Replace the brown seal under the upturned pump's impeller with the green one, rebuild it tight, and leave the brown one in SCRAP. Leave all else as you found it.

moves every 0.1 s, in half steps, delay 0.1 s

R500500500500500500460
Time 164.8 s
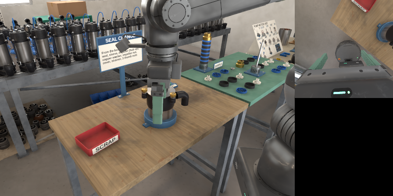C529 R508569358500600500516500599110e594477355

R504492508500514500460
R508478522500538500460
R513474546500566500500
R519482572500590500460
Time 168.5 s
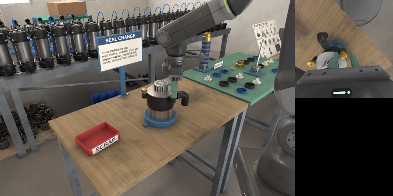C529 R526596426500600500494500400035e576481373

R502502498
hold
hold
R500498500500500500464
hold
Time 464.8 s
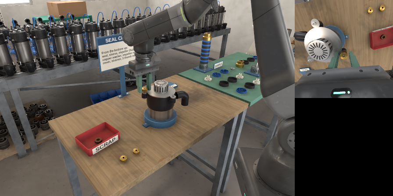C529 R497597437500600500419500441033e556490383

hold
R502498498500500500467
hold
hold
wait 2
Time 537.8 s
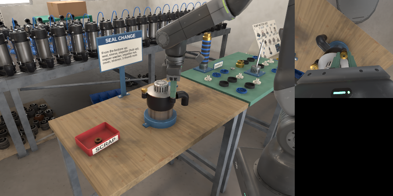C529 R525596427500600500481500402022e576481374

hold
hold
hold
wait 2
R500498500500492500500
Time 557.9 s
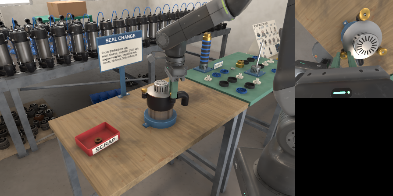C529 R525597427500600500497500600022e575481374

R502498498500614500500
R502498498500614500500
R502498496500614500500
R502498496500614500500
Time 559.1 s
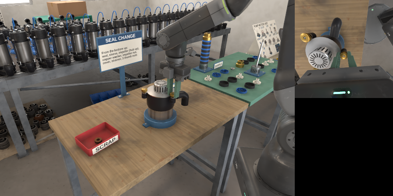C529 R525597427500600500559500420022e575481374

R500498496500614500500
R500498498500590500500
R500498498500544500500
hold
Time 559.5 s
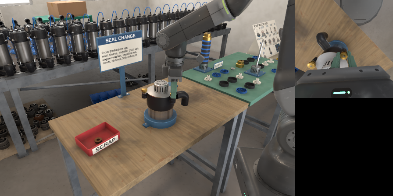C529 R525597427500600500486500401022e575481374

hold
R498498498500500500511
hold
hold
hold
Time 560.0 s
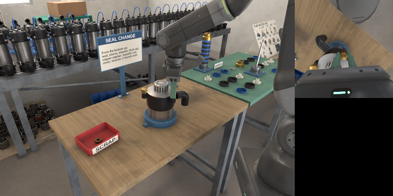C529 R525597427500600500481500402026e575481374

hold
R502500498
R502500498500492500500
R502498498500452500500
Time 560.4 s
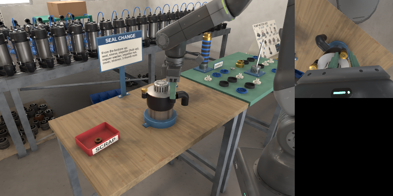C529 R525597426500600500482500402033e575481374

R502498498500408500500
R502500500500386500500
R500500500500382500500
R500498498500382500500
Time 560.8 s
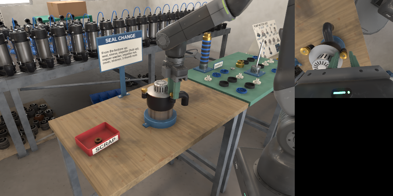C529 R525597426500600500546500411033e575481374

R500498498500382500500
R502500498500382500500
R502500500500382500500
R502498500500382500500
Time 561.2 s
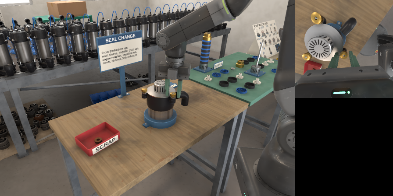C529 R525597426500600500598500479033e575481374

R500498498500382500500
R500498498500382500500
R500500498500382500500
R502500500500384500500
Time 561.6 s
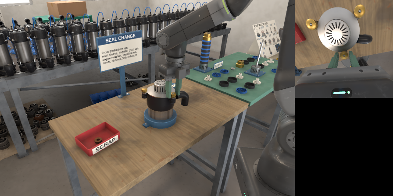C529 R525597426500600500579500561033e576481374

R502500500500384500500
R500498498500382500500
R500498498500382500500
R502498498502382500500
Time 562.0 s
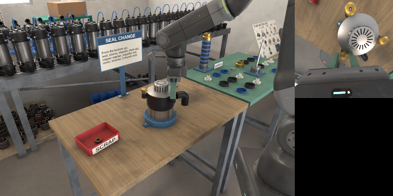C529 R525597426500600500504500600033e575481374

R502500500502390500500
R500500498500430500500
R500500498500474500500
hold
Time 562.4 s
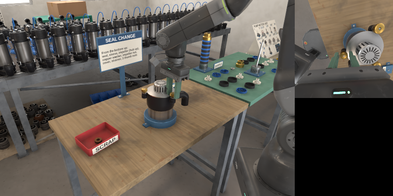C529 R525597426500600500444500583033e575481374

hold
R502498500500500500467
hold
hold
hold
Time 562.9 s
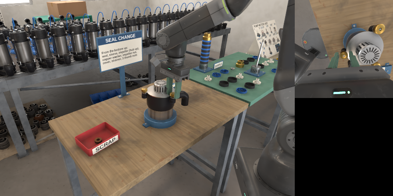C529 R525597427500600500444500583033e575481374

hold
hold
R500500498500526500500
R500500498500570500500
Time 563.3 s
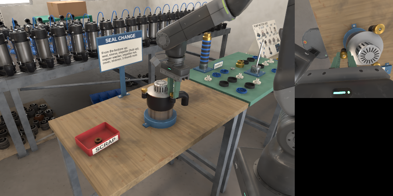C529 R525597427500600500444500583022e576481374

R500500498500602500500
R500500498500612500500
R500500498500612500500
R500500498500612500500
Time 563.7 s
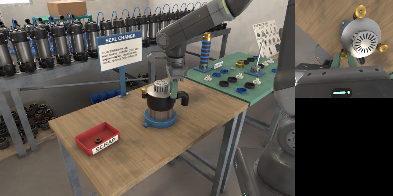C529 R525597427500600500505500600022e575481374

R500500498500614500500
R500500498500614500500
R500500498500614500500
R500500498500614500500
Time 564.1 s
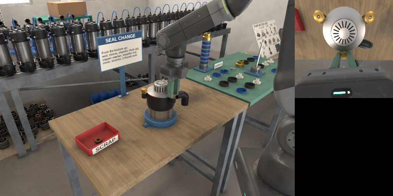C529 R525597427500600500578500563022e575481374

R500500498500612500500
R500500498500612500500
R500500498500614500500
R500500498500614500500
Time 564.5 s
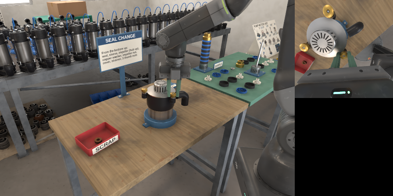C529 R525597427500600500599500485022e575481374

R500500498500594500500
R500500498500560500500
R500500498500538500500
R500500498500530500500
